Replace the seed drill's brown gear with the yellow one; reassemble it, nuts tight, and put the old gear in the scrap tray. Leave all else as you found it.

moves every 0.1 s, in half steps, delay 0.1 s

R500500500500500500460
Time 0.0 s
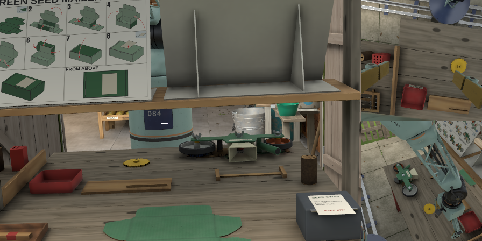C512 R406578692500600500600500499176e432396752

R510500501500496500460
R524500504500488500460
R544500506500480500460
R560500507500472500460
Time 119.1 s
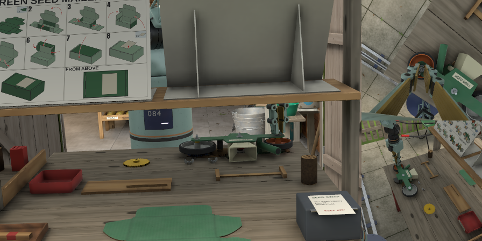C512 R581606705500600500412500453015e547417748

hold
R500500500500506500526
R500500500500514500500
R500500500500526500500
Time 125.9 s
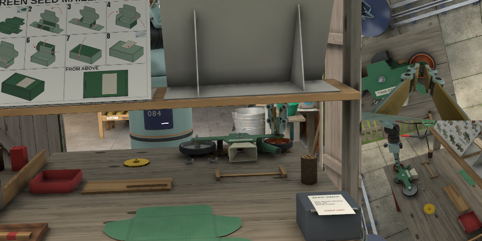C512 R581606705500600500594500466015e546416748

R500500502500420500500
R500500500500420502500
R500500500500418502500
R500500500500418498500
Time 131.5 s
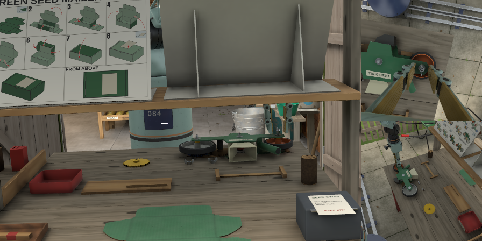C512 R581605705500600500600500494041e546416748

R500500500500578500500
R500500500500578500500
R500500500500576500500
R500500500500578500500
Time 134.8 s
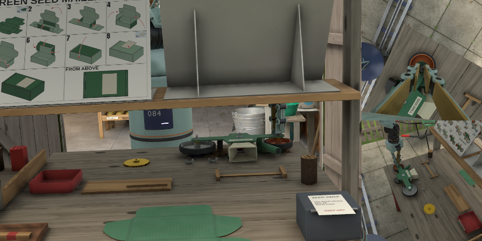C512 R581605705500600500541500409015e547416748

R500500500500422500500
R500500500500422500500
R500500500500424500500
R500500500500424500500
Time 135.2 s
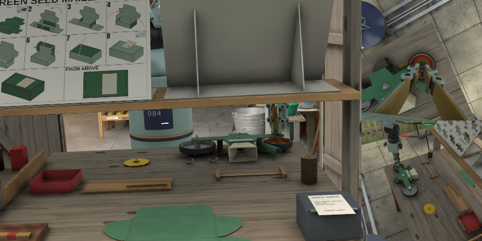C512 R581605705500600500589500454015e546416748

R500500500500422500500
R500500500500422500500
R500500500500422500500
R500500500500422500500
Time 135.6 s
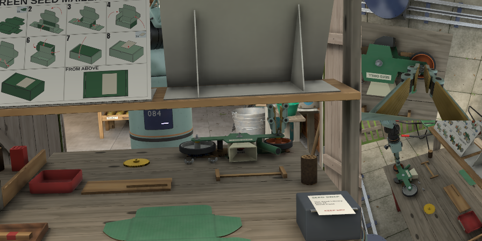C512 R581605705500600500599500512015e546416748

R500500500500422500500
R500500500500422500500
R500500500500420500500
R500500500500422500500
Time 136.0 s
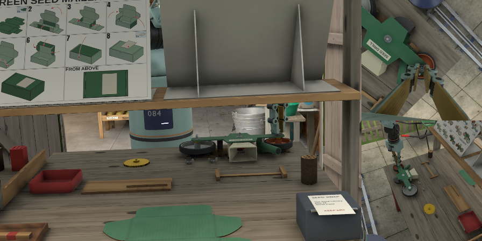C512 R581605705500600500579500561015e546416748

R500500500498424500500
R500500500500422500500
R500500500500422500500
R500500500500422500500
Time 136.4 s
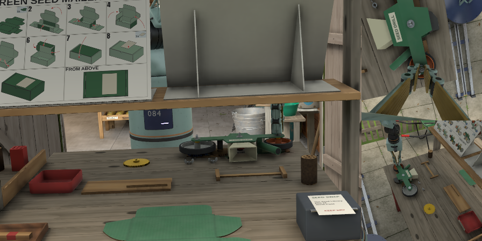C512 R581605705500600501530499595015e546416748

R500500500500422500500
R500500500500422500500
R500500500498422500500
R500500500500422500500
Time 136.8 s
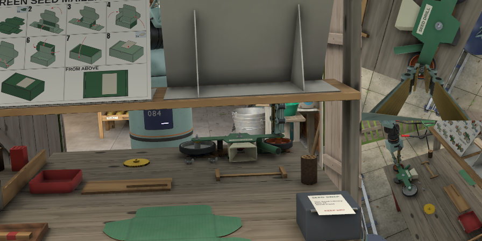C512 R581605706500600500471500596015e546416748

R500500500500422500500
R500500500500422500500
R500498500500442500500
R500494500500468500500
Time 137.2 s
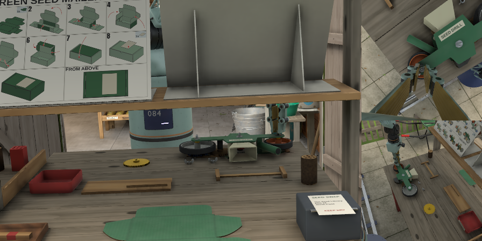C512 R581605705500600500423500564015e546416748

R500492500500478500500
R500490500500478500500
R500490500500480500500
R500490500500484500500
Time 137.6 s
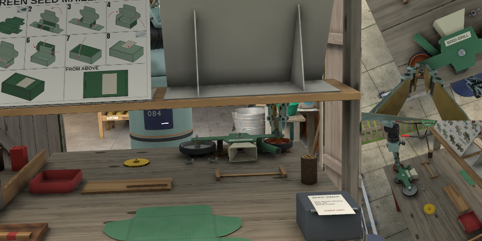C512 R581603705500600500412500548015e546415749

R500496500500490500500
hold
R500500500
hold
hold
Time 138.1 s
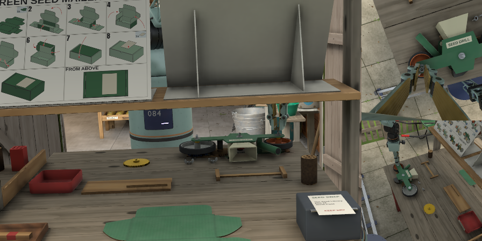C512 R581602705500600500410500543015e545414750

R503494494500504500500
R503486488500508500500
R504484476500514500500
R509488463500522500500
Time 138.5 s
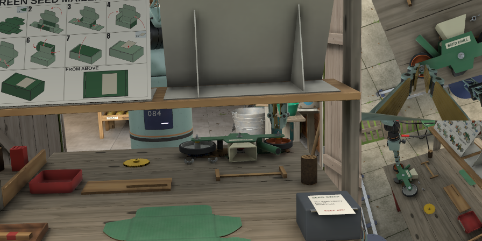C512 R582600704500600500412500547015e545414750

R512492453500530500500
R513496447500534500500
R513504443498534500500
R513514443498534500500
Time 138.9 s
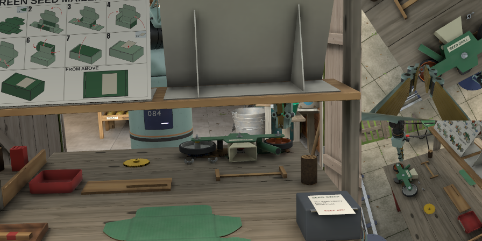C512 R585599691499600501427499568015e544418745

R512526453498530498500
R509536463496524498500
R506556474496516500500
R506572482496510500500
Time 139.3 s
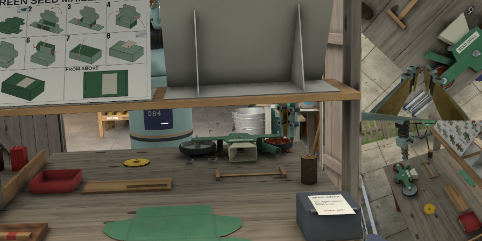C512 R587605683500600501441499580015e546424739

R503574490
R498560498498502498500
R498538500
R500524502
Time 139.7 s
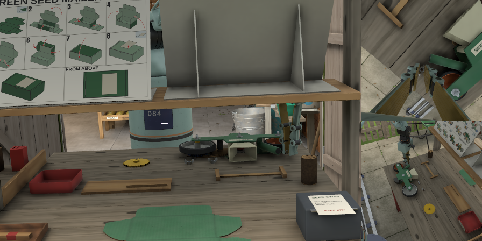C512 R587621681500600500444500583015e550436732

R500510502
hold
hold
hold
R500502500500500500517
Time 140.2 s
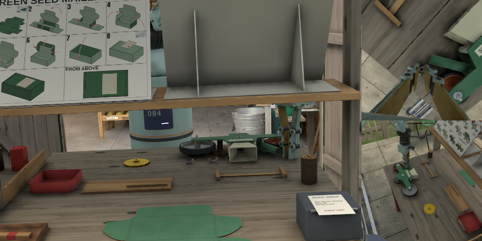C512 R587622681500600500443500582015e550437731

hold
hold
hold
R500496500
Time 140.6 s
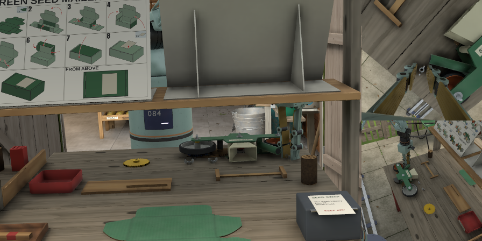C512 R587622681500600500443500582032e551437731

R500484500
R500472500
R500470500
R500476500
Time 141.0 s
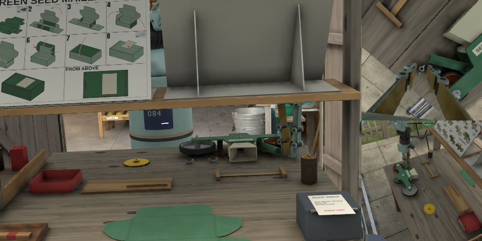C512 R587619681500600500443500582032e550435733

hold
R500498500
hold
hold
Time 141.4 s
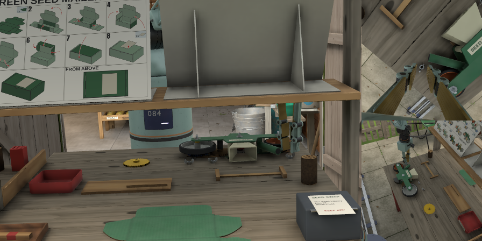C512 R587616681500600500443500582032e549432734

R498478502500500500540
R494456503500502500540
R481440512500508500540
R466444519500514500540
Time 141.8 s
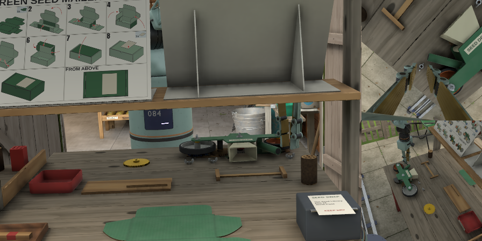C512 R586611682500600500444500583036e547429736

R447454529502522502540
R432468538502528502540
R426486542502532500540
R422496545502534500540
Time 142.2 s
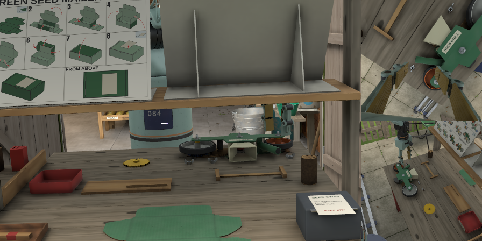C512 R575601688501600499458501591089e539417742

R420500547502534502533
R420502545502532502500
R424506541504532502500
R434510538504530504500
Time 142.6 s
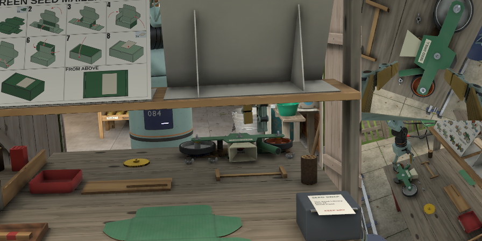C512 R558600698502600498483502599136e530410744

R455514528504522504500
R475516516502512502500
R488512505502506502500
R496506502
